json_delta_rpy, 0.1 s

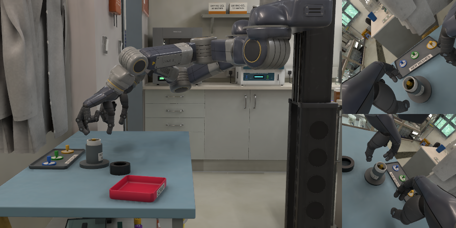R 538 -13 118, 0 5 -100, 86 52 3, 24, tips 15 28 125, 24 66 126, 7 66 125, -10 40 66, -22 39 59. L 568 139 114, -1 0 -100, -100 0 1, 52, tips 15 -13 125, 23 -80 126, 6 -81 125, -10 -40 66, -21 -39 60. Base. Camera 321 1344 331, 2 -99 -14, -100 -2 0

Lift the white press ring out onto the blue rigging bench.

{"right": {"position": {"x": 0.4, "y": -0.8, "z": 0.2}, "rotation": {"roll": -1.1, "pitch": 0.2, "yaw": 0.6}}, "left": {"position": {"x": 5.0, "y": -4.6, "z": 0.1}, "rotation": {"roll": 0.2, "pitch": 0.1, "yaw": -1.6}}}
